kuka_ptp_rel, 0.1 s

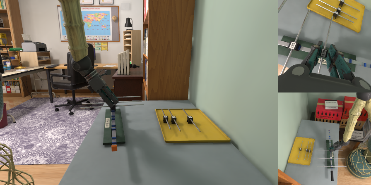R joints 144 6 13 134 53 35 151, 639 -210 124, 53 -23 -82, -40 -92 0, 23. Torso joints 563. Camera 310 -981 383, 52 82 -25, 85 -53 0

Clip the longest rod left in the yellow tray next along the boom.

PTP_REL {A1 -0.31, A2 0.14, A3 0.02, A4 -0.02, A5 -0.30, A6 0.25, A7 0.18}
GRIP(0.2)
